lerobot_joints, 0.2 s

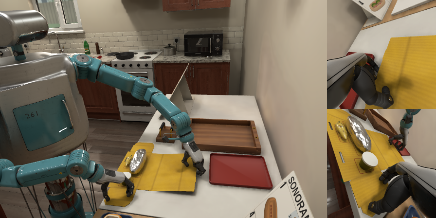R joints 41 2 -53 76 38 -61 -13, 462 79 16, 1 1 -100, 46 89 1, 62, tips 14 6 124, 21 84 125, 4 83 125. L joints 60 43 -70 57 65 -45 13, 588 378 8, -14 1 -99, -99 5 14, 28, tips 16 -17 107, 16 -77 108, 6 -43 74. Torso joints 389. Base. Camera 1086 -250 670, -66 63 -41, 71 70 -7
{"right_j1.pos": 40.7, "right_j2.pos": 2.3, "right_j3.pos": -53.4, "right_j4.pos": 76.4, "right_j5.pos": 38.0, "right_j6.pos": -60.9, "right_j7.pos": -13.0, "right_grip.pos": 64, "right_thumb_x.pos": 13.6, "right_thumb_y.pos": 6.5, "right_thumb_z.pos": 123.5, "right_index_x.pos": 21.4, "right_index_y.pos": 83.5, "right_index_z.pos": 125.0, "right_middle_x.pos": 4.3, "right_middle_y.pos": 83.2, "right_middle_z.pos": 124.6, "left_j1.pos": 59.9, "left_j2.pos": 42.7, "left_j3.pos": -69.5, "left_j4.pos": 56.5, "left_j5.pos": 64.9, "left_j6.pos": -45.3, "left_j7.pos": 12.6, "left_grip.pos": 30, "left_thumb_x.pos": 16.3, "left_thumb_y.pos": -16.8, "left_thumb_z.pos": 106.6, "left_index_x.pos": 16.1, "left_index_y.pos": -76.9, "left_index_z.pos": 107.9, "left_middle_x.pos": 5.9, "left_middle_y.pos": -43.4, "left_middle_z.pos": 74.0, "t1.pos": 389.4, "forward.pos": 0.0, "left.pos": 0.0, "turn_left.pos": 0.0}

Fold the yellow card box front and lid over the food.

{"right_j1.pos": 40.0, "right_j2.pos": 2.4, "right_j3.pos": -53.5, "right_j4.pos": 75.0, "right_j5.pos": 37.9, "right_j6.pos": -59.6, "right_j7.pos": -13.6, "right_grip.pos": 62, "right_thumb_x.pos": 14.7, "right_thumb_y.pos": 10.0, "right_thumb_z.pos": 124.2, "right_index_x.pos": 20.5, "right_index_y.pos": 83.5, "right_index_z.pos": 125.0, "right_middle_x.pos": 4.3, "right_middle_y.pos": 83.9, "right_middle_z.pos": 125.7, "left_j1.pos": 58.7, "left_j2.pos": 44.3, "left_j3.pos": -69.7, "left_j4.pos": 60.3, "left_j5.pos": 62.6, "left_j6.pos": -44.1, "left_j7.pos": 15.9, "left_grip.pos": 29, "left_thumb_x.pos": 15.6, "left_thumb_y.pos": -17.2, "left_thumb_z.pos": 106.5, "left_index_x.pos": 16.1, "left_index_y.pos": -76.9, "left_index_z.pos": 108.0, "left_middle_x.pos": 5.9, "left_middle_y.pos": -43.4, "left_middle_z.pos": 73.9, "t1.pos": 388.9, "forward.pos": 0.0, "left.pos": 0.1, "turn_left.pos": 0.0}
